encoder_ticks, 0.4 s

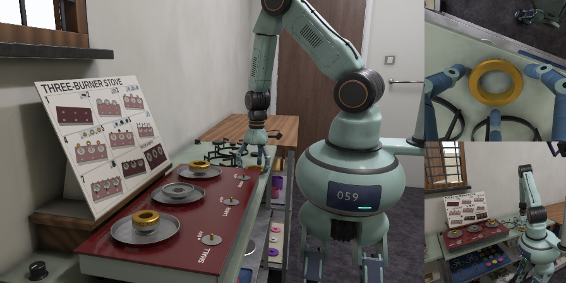R joints 114 39 133 33 12 -136, -174 -321 27, 0 0 -100, 98 -18 0, 91, tips 0 -54 147, 46 27 147, -46 27 146. Torso joints 285. Base. Camera 1058 -166 408, -94 -25 -23, -26 97 0
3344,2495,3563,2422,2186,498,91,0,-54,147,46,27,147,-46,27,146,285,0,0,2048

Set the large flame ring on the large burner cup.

3342,2511,3561,2467,2173,455,76,0,-45,147,39,23,147,-39,23,146,285,0,0,2048
